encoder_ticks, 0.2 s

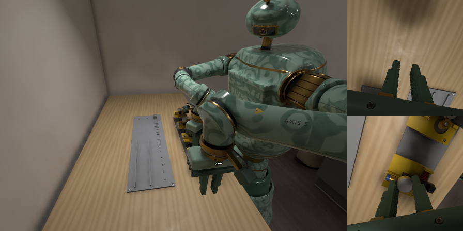R joints 91 -8 -90 90 -134 111 114, 377 119 84, 0 0 -100, -80 -60 0, 23. L joints 125 73 -115 115 129 -103 -17, 429 366 146, 0 -1 -100, 100 0 0, 18. Torso joints 282. Base. Camera 567 620 495, -16 -87 -47, -99 17 1
3089,1961,1026,3066,520,3312,3342,23,3468,2878,737,3362,3511,871,1857,18,282,0,0,2048

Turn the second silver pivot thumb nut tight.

3052,1959,1061,3063,453,3368,3645,0,3467,2877,737,3362,3511,871,1857,18,282,0,0,2048
